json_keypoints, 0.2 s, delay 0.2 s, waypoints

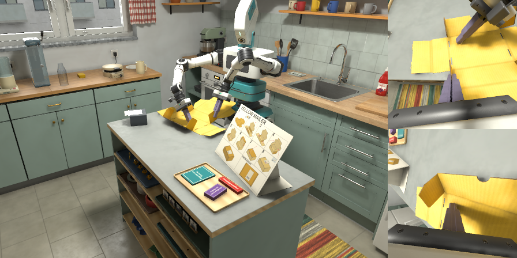R 533 -17 17, -2 58 -82, 4 -81 -58, 0. L 370 26 53, 48 2 -88, 4 -100 0, 2. Base. Camera 1634 1331 808, -58 -70 -43, -77 64 0
{"right": {"points": [535.2, -86.9, 115.1, 532.1, -9.3, 23.1, 533.0, -25.6, 11.5]}, "left": {"points": [312.5, 23.9, 158.7, 370.0, 15.0, 53.1, 369.2, 37.0, 53.1]}, "base": [0.0, 0.0, 0.000]}

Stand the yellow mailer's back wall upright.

{"right": {"points": [533.2, -86.3, 108.2, 529.0, -9.5, 15.5, 529.9, -25.9, 4.0]}, "left": {"points": [357.9, 26.9, 177.4, 391.6, 18.3, 62.2, 391.0, 38.3, 62.2]}}
